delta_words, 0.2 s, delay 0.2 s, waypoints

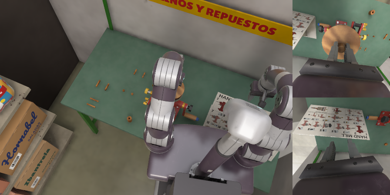R 451 1134 491, 0 100 0, -99 0 17, 40. L 80 1182 584, -1 100 -2, -91 0 40, 23. Base. Camera 1515, -4 91 41, 100 4 0

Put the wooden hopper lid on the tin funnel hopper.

R near 1 tipaway 0 L down 4 close 23 B500500500
